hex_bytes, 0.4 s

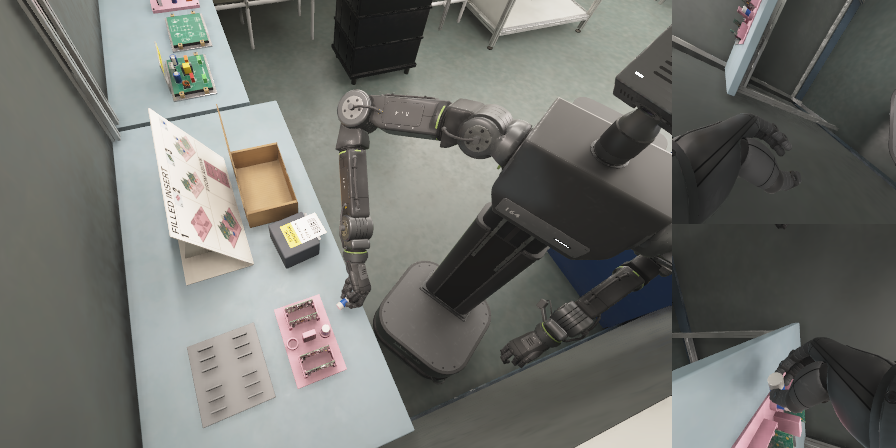R 91 929 312, -47 78 -41, 64 -2 -77, 12, tips 12 27 104, 20 53 105, 5 51 105, -8 34 51, -17 33 46. L 566 1021 189, 13 96 -25, 96 -7 26, 28, tips 12 -19 105, 19 -59 105, 6 -60 105, -8 -33 55, -18 -33 50. Base. Camera 1839, 6 86 51, 100 -7 0

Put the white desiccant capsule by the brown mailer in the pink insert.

7C98207E57AE9A5B03FF780080080080080080080080080080080A7D57F880B7E4800800800800800800AA5800800800800800800800800800800800800800800800800800800
